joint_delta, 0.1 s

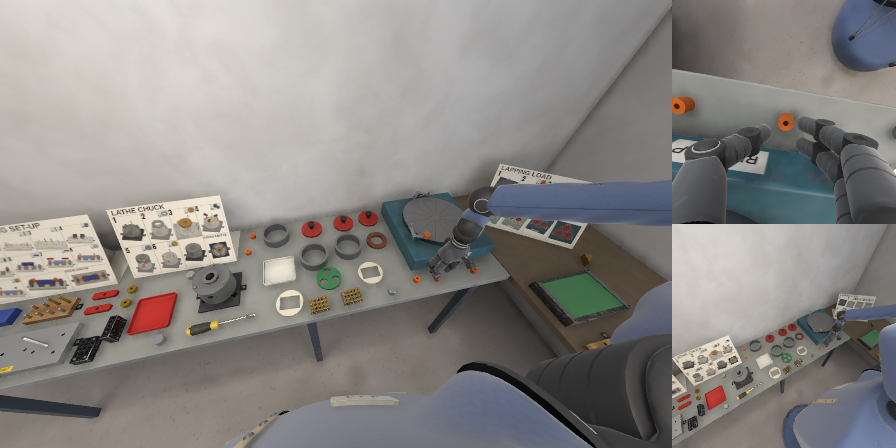R joints 94 77 -124 116 -62 -13 29, 523 -545 61, 0 -1 -100, -11 99 -1, 32, tips 0 -28 176, 15 26 179, -15 26 178. Torso joints 834. Base. Head -12 46. Camera 133 -27 847, 68 -14 -72, -21 -98 -1

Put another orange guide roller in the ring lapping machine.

R496498499497504499499501t500500500i500500500m500500500 B500500500 E501500
